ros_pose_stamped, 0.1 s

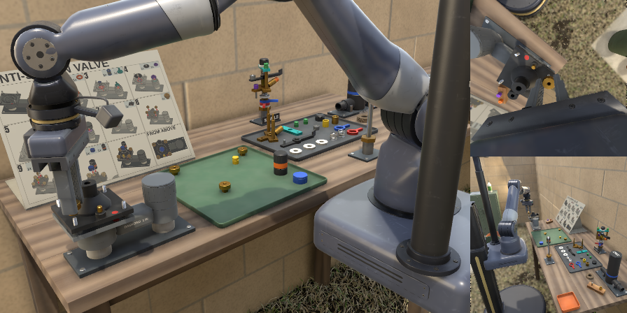R 289 551 137, 1 0 -100, -81 58 -1, 23. Base. Camera -346 723 443, 74 -56 -37, -62 -79 -4
pose: {position: {x: 0.2888, y: 0.5513, z: 0.1369}, orientation: {x: -0.457, y: 0.889, z: -0.002, w: 0.005}}
gripper: {position: 0.0231}
base: {forward: 0.0000, left: 0.0000, turn_left: 0.000}

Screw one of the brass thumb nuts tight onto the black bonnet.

pose: {position: {x: 0.2889, y: 0.5514, z: 0.1279}, orientation: {x: -0.457, y: 0.889, z: -0.002, w: 0.005}}
gripper: {position: 0.0133}
base: {forward: -0.0001, left: 0.0001, turn_left: 0.000}
